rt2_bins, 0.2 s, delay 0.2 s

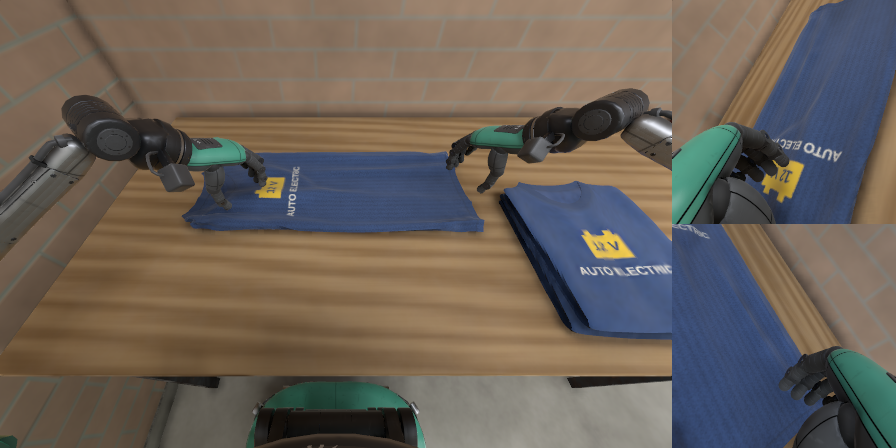R 560 -281 96, 8 1 -100, 84 54 7, 65, tips 15 7 124, 21 87 125, 4 86 125, -13 88 122, -28 89 109. L 500 180 107, 9 -1 -100, -75 66 -7, 64, tips 15 -7 124, 21 -87 125, 4 -86 125, -13 -87 121, -28 -89 109. Base. Head 0 42. Camera 164 0 448, 60 0 -80, 0 -100 0

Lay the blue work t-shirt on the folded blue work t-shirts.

0 139 133 128 127 130 147 82 128 128 128 128 128 128 128 128 128 128 128 128 128 128 128 130 109 128 130 130 104 83 128 128 128 128 128 128 128 128 128 128 128 128 128 128 128 128 128 128 128 128
